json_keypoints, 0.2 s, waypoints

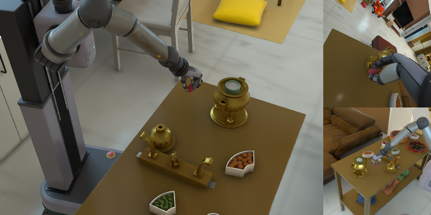R 504 -22 143, 0 -1 -100, 77 64 -1, 13, tips 12 25 104, 20 50 105, 6 52 105, -8 35 51. Base. Camera 670 -1101 1071, -18 70 -69, 97 24 -1
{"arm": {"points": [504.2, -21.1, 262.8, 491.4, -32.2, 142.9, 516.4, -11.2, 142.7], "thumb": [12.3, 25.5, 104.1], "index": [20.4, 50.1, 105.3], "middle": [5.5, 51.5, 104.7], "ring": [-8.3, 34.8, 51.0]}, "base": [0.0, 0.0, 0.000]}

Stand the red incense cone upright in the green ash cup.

{"arm": {"points": [561.4, -7.9, 296.0, 553.7, -14.9, 176.0, 569.1, -2.0, 176.0], "thumb": [13.2, 29.7, 103.0], "index": [20.0, 48.0, 105.0], "middle": [5.3, 49.9, 104.1], "ring": [-8.3, 34.4, 51.3]}, "base": [-0.1, -0.2, 0.000]}
